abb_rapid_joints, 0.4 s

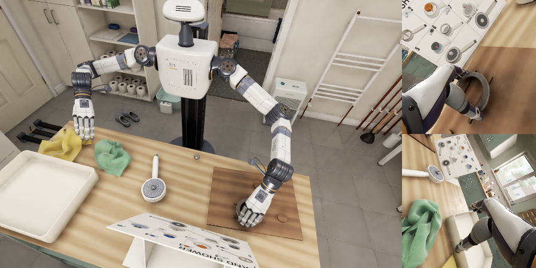R joints 35 69 -22 122 69 -58 -7, 540 -291 193, 40 -6 -91, 69 68 26, 96, tips 15 -12 123, 21 106 124, 4 106 125, -13 107 122, -28 104 102. L joints 48 60 -43 72 86 -59 -29, 625 450 35, 1 -1 -100, -89 46 -1, 96, tips 15 15 122, 21 -107 123, 4 -108 124, -13 -105 122, -28 -101 104. Torso joints 630. Base. Camera 1016 312 845, -67 -15 -73, -25 97 4
T_ROB_R: MoveAbsJ [34.8,69.3,-21.9,121.7,69.2,-57.6,-6.9], vmax, fine, tool0;
T_ROB_R: g_MoveTo 96.0;
T_ROB_R: Set_thumb [15.0,-12.0,123.1];
T_ROB_R: Set_index [21.1,105.7,124.2];
T_ROB_R: Set_middle [4.0,106.2,125.3];
T_ROB_R: Set_ring [-12.5,106.7,121.6];
T_ROB_R: Set_little [-28.1,104.4,102.2];
T_ROB_L: MoveAbsJ [48.4,59.8,-42.8,71.9,85.7,-58.7,-28.7], vmax, fine, tool0;
T_ROB_L: g_MoveTo 96.0;
T_ROB_L: Set_thumb [15.2,15.1,121.9];
T_ROB_L: Set_index [21.2,-107.4,123.5];
T_ROB_L: Set_middle [3.6,-107.7,124.4];
T_ROB_L: Set_ring [-12.8,-104.6,121.9];
T_ROB_L: Set_little [-27.6,-100.6,104.3];
Set_torso [630.1];
Set_base [0.0,0.0,0.0];

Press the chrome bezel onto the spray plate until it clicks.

T_ROB_R: MoveAbsJ [34.8,69.2,-22.0,121.6,69.1,-57.7,-7.0], vmax, fine, tool0;
T_ROB_R: Set_thumb [14.9,-11.9,123.1];
T_ROB_R: Set_ring [-12.6,106.7,121.6];
T_ROB_L: MoveAbsJ [51.9,60.9,-44.1,72.9,86.2,-61.1,-27.1], vmax, fine, tool0;
T_ROB_L: g_MoveTo 92.9;
T_ROB_L: Set_thumb [15.0,-9.4,126.7];
T_ROB_L: Set_index [20.4,-97.0,125.3];
T_ROB_L: Set_middle [4.6,-102.1,125.4];
T_ROB_L: Set_ring [-12.5,-101.2,122.8];
T_ROB_L: Set_little [-27.8,-102.2,103.9];
Set_base [0.0,0.2,0.0];
